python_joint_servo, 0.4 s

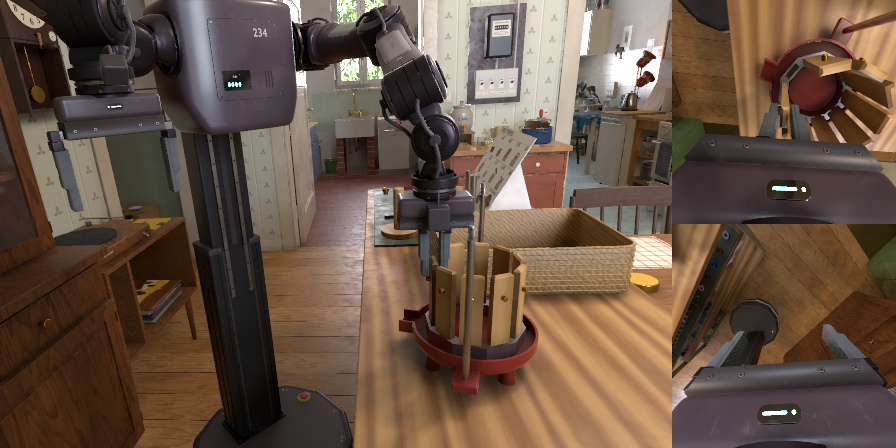R joints -17 122 15 122 -69 23 136, 392 -351 336, 0 0 -100, 0 -100 0, 110. L joints 90 -6 -123 42 -66 24 99, 603 22 164, 0 1 -100, 70 71 0, 17. Torso joints 920. Base. Camera 974 -486 447, -73 61 -31, 65 75 -6
right.servo_j([-0.301, 2.136, 0.268, 2.126, -1.203, 0.405, 2.365])
right.gripper.move(0.110)
left.servo_j([1.573, -0.106, -2.152, 0.741, -1.156, 0.414, 1.726])
left.gripper.move(0.017)
torso.move(0.920)
base.move(0.000, 0.000, 0.000)

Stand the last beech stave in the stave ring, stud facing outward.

right.servo_j([-0.299, 2.134, 0.267, 2.127, -1.204, 0.404, 2.365])
left.servo_j([1.590, -0.097, -2.139, 0.763, -1.170, 0.410, 1.730])
left.gripper.move(0.028)
